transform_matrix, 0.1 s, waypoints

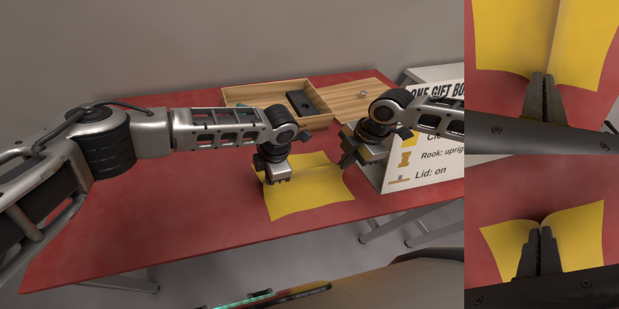R 360 -403 58, 1 -1 -100, -100 -1 -1, 2. L 357 -174 57, 0 -8 -100, -100 0 0, 2. Base. Head -12 52. Camera 114 -16 516, 60 -13 -79, -21 -98 0
right matrix: 0.006 -1.000 0.010 0.360 -1.000 -0.006 -0.007 -0.403 0.007 -0.010 -1.000 0.058; gripper: 0.002
left matrix: 0.004 -1.000 0.003 0.357 -0.996 -0.004 -0.085 -0.174 0.085 -0.003 -0.996 0.057; gripper: 0.002
base: 0.000 0.000 0.000
head: -0.209 0.909

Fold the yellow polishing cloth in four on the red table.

right matrix: 0.009 -1.000 0.007 0.305 -1.000 -0.009 -0.002 -0.389 0.002 -0.007 -1.000 0.110; gripper: 0.000
left matrix: -0.002 -1.000 0.001 0.302 -0.997 0.002 -0.082 -0.158 0.082 -0.001 -0.997 0.109; gripper: 0.000
base: 0.000 0.000 -0.001
head: -0.203 0.901
